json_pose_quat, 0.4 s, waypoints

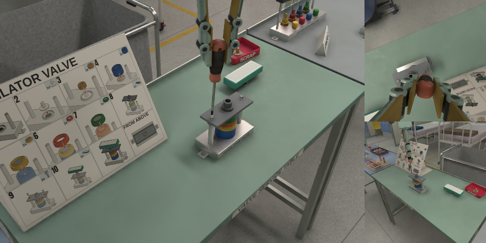R 839 491 296, 0 0 -100, 51 86 0, 31. Camera 379 1066 736, 53 -54 -66, -71 -70 0
{"arm": {"position": [0.839, 0.491, 0.296], "rotation": [0.001, -0.262, -0.965, 0.000], "gripper": 0.031}}

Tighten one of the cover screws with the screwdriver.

{"arm": {"position": [0.839, 0.491, 0.288], "rotation": [0.001, -0.126, -0.992, 0.000], "gripper": 0.000}}
